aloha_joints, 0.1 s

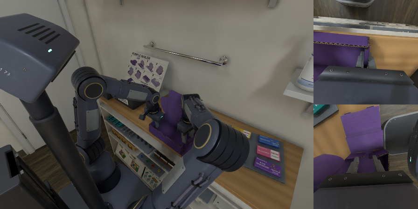R joints -6 27 27 96 -33 71 -39, 439 -78 846, 5 0 -100, -99 10 -5, 42. L joints -69 33 -63 110 7 50 5, 423 133 811, 14 4 -99, -1 100 4, 9. Torso joints 321. Base. Camera -38 -356 1433, 57 59 -58, 70 -71 -3
[-1.202, 0.571, -1.104, 1.915, 0.128, 0.869, 0.090, 0.08, -0.110, 0.478, 0.479, 1.682, -0.574, 1.238, -0.673, 0.38, 0.321, 0.000, 0.000, 0.000]

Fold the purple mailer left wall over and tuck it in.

[-1.163, 0.558, -1.078, 1.933, 0.154, 0.840, 0.061, 0.06, -0.102, 0.494, 0.472, 1.696, -0.580, 1.218, -0.675, 0.40, 0.320, 0.000, 0.000, 0.000]
